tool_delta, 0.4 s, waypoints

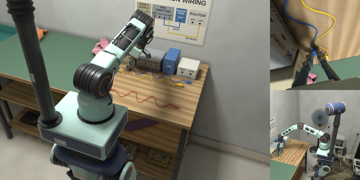R -22 893 1365, -36 92 15, -34 2 -94, 15. Base. Camera 917, 1 62 78, 100 -2 0

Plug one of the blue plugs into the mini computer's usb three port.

R490517452516500537485 B500500500
